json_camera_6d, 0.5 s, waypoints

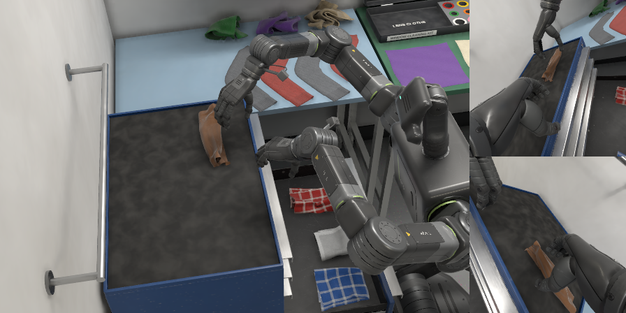R 5 -108 1808, -5 76 65, -78 38 -50, 65, tips 15 7 124, 21 87 126, 4 86 125, -12 88 122, -27 89 109. L 123 26 1667, -4 63 78, 78 51 -37, 65, tips 15 -7 124, 21 -86 125, 4 -86 126, -13 -87 122, -27 -89 109. Base. Camera 2286, -6 -69 -72
{"right": {"position": [0.005, -0.108, 1.808], "rotation": [0.628, 0.526, -0.574, -0.776, 0.378, -0.505], "gripper": 0.065, "thumb": [0.015, 0.007, 0.124], "index": [0.021, 0.087, 0.126], "middle": [0.004, 0.086, 0.125], "ring": [-0.012, 0.088, 0.122], "little": [-0.027, 0.089, 0.109]}, "left": {"position": [0.123, 0.026, 1.667], "rotation": [0.627, -0.593, 0.506, 0.778, 0.507, -0.370], "gripper": 0.065, "thumb": [0.015, -0.007, 0.124], "index": [0.021, -0.086, 0.125], "middle": [0.004, -0.086, 0.126], "ring": [-0.013, -0.087, 0.122], "little": [-0.027, -0.089, 0.109]}, "base": [0.000, 0.000, 0.000]}

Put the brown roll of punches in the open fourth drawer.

{"right": {"position": [-0.015, -0.122, 1.819], "rotation": [0.385, 0.647, -0.658, -0.923, 0.282, -0.262], "gripper": 0.065, "thumb": [0.015, 0.007, 0.124], "index": [0.021, 0.087, 0.126], "middle": [0.004, 0.086, 0.125], "ring": [-0.012, 0.088, 0.122], "little": [-0.027, 0.089, 0.109]}, "left": {"position": [0.015, 0.034, 1.666], "rotation": [0.123, -0.720, 0.683, 0.992, 0.082, -0.092], "gripper": 0.065, "thumb": [0.015, -0.007, 0.124], "index": [0.021, -0.087, 0.125], "middle": [0.004, -0.086, 0.126], "ring": [-0.013, -0.087, 0.122], "little": [-0.027, -0.089, 0.109]}, "base": [0.000, -0.001, 0.000]}
